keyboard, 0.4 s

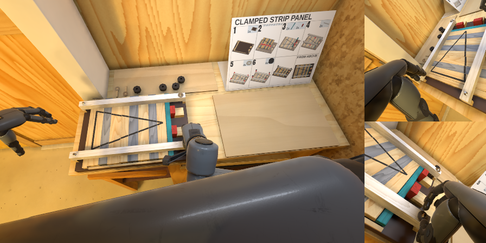R 21 603 219, -1 100 0, -8 0 100, 10, tips 17 27 108, 25 61 109, 6 45 65, -13 42 58. L -442 487 201, 0 100 1, -44 1 -90, 96, tips 17 13 122, 29 -106 123, 6 -107 125, -18 -107 121. Base. Head -12 63. Camera 678, 0 89 45, 100 0 0

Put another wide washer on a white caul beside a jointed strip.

R> r2 z4 thumb 0 -1 0 index 1 6 0 middle 0 0 7 ring 0 -2 7
